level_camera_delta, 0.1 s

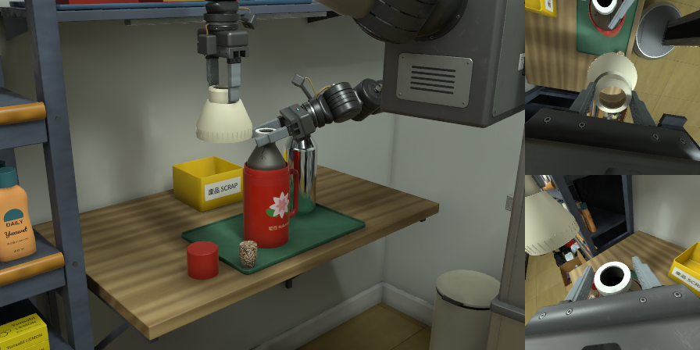R -10 327 1241, -92 34 -18, -19 0 98, 68. L -77 202 1111, 0 100 1, 62 1 -78, 58. Base. Camera 588, 0 32 95, 100 0 0

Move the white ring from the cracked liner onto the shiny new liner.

R502499500500500500500 L502499501500500500488 B500500500
